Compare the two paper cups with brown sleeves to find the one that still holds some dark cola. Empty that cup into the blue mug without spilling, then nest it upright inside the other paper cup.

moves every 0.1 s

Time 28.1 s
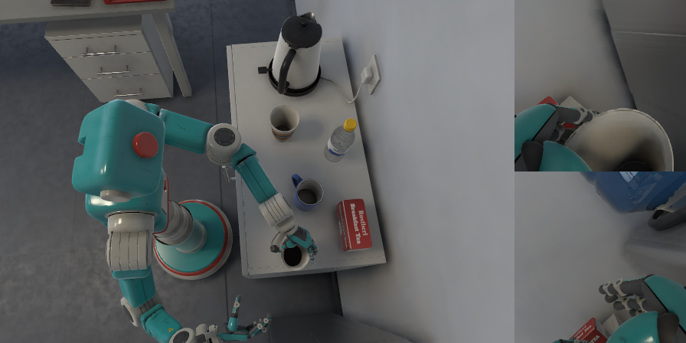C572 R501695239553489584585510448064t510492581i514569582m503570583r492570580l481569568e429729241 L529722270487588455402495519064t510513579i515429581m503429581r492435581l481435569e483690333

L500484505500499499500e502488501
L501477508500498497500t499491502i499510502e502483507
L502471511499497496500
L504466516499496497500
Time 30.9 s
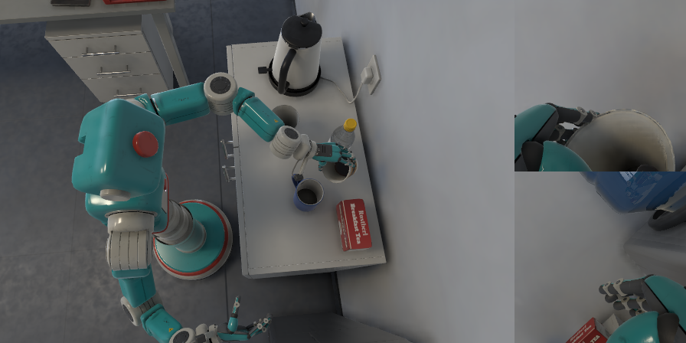C572 R501695239553489584585510448064t510492581i514569582m503570583r492570580l481569568e429729241 L555703322550585485414550502064t510514579i514430582m503429581r492436581l481435569e481684364

L492513496508500488500
L492513496508500488500
L493513497508500488500
L494512498508500489500
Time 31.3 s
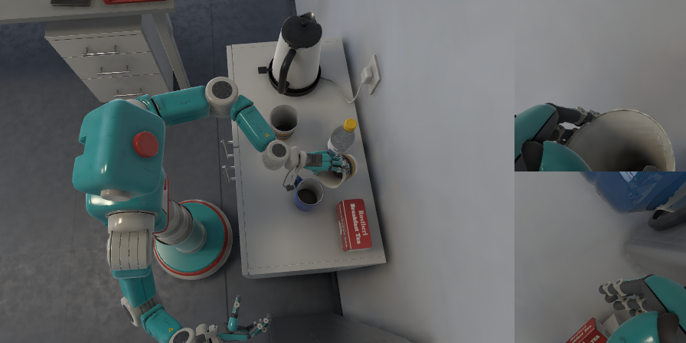C572 R501695239553489584585510448064t510492581i514569582m503570583r492570580l481569568e430729241 L553709320565575495425566509064t510514579i514430582m503429581r492436581l481435569e481690364

L494510498508500489500
L495508498507500490500
L495507499506500490500
L495506499506500491500
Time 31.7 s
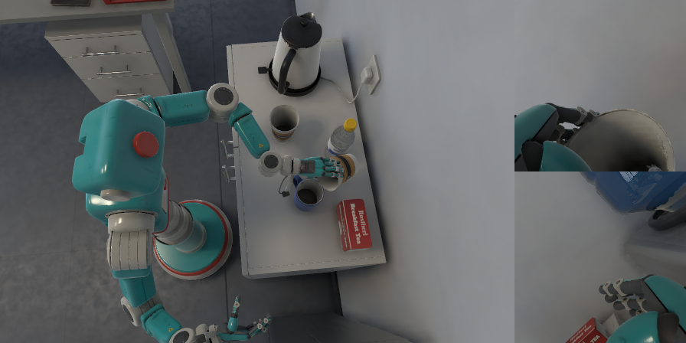C572 R501695239553489584585510448064t510492581i514569582m503570583r492570580l481569568e430729241 L551713319576565503436575516064t510514579i514430582m503429581r492436581l481435569e480696364

L495505499506500492500
L496504499505500493500
L497503499505500493500
L497502500505500493500
